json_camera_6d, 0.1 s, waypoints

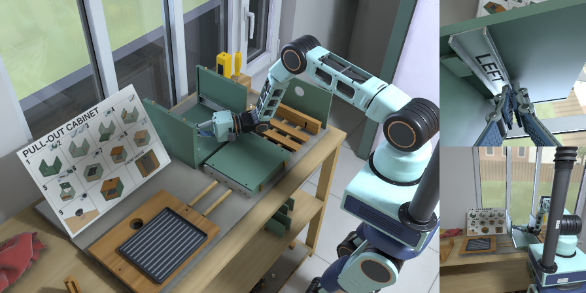R -135 -45 1552, -98 17 -7, -7 -68 -73, 2. Base. Camera 1119, 0 -73 -68
{"arm": {"position": [-0.135, -0.045, 1.552], "rotation": [0.168, 0.717, -0.677, -0.067, -0.676, -0.733], "gripper": 0.002}, "base": [0.000, 0.000, 0.000]}

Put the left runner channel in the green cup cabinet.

{"arm": {"position": [-0.136, -0.042, 1.553], "rotation": [0.175, 0.737, -0.653, -0.096, -0.647, -0.756], "gripper": 0.000}, "base": [0.000, 0.000, 0.000]}
